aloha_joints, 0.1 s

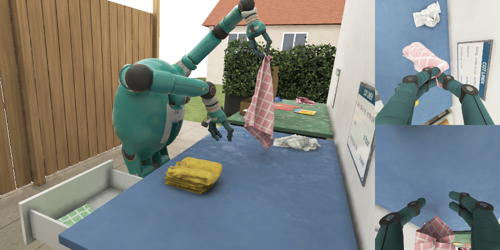R joints 85 71 -77 121 84 -54 -90, 446 -128 953, 24 37 -90, -93 36 -10, 45, tips 0 -32 145, 12 30 147, -12 30 147. L joints 144 46 -98 69 -66 87 42, 539 77 1318, 44 1 -90, 89 -15 43, 0, tips 0 7 145, 12 -2 147, -12 -4 144. Torso joints 479. Base. Camera 780 -1163 1290, -43 86 -26, 89 46 4
[2.506, 0.807, -1.705, 1.212, -1.152, 1.523, 0.734, 0.00, 0.000, 0.007, 0.145, 0.012, -0.002, 0.147, -0.012, -0.004, 0.144, 1.480, 1.245, -1.339, 2.108, 1.470, -0.950, -1.565, 0.35, 0.000, -0.032, 0.145, 0.012, 0.030, 0.147, -0.012, 0.030, 0.147, 0.479, 0.000, 0.000, 0.000]

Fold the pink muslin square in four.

[2.508, 0.797, -1.716, 1.196, -1.144, 1.515, 0.861, 0.00, 0.000, -0.017, 0.131, 0.012, 0.019, 0.136, -0.012, 0.007, 0.139, 1.461, 1.268, -1.319, 2.135, 1.432, -0.899, -1.500, 0.36, 0.000, -0.032, 0.145, 0.012, 0.030, 0.147, -0.012, 0.031, 0.147, 0.479, 0.000, 0.000, 0.000]
